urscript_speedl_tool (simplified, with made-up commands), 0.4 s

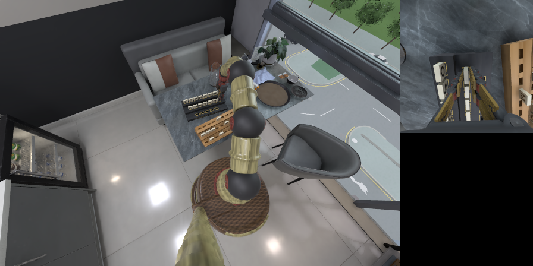R 175 926 785, 0 100 -1, 34 0 -94, 19. Base. Camera 1017, 0 90 43, 100 0 0

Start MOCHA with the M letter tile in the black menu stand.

speedl(in_tool([-0.044, 0.096, -0.086, 0.01, 0.00, -0.10]), a=5)
rq_move(218)
set_base([0.000, 0.000, 0.000])
